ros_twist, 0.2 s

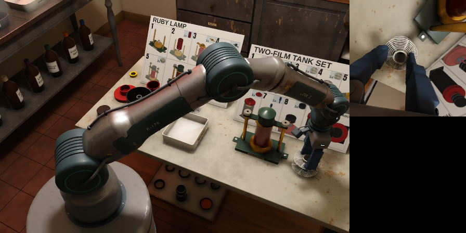R 534 -486 62, 5 4 -100, 90 42 7, 46. Base. Camera -276 -473 945, 61 37 -70, 49 -87 -5

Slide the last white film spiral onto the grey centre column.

twist: {linear: {x: 0.001, y: 0.001, z: -0.014}, angular: {x: 0.00, y: 0.00, z: 0.00}}
gripper: {position: 0.046}
cmd_vel: {linear: {x: 0.000, y: 0.000}, angular: {z: 0.00}}
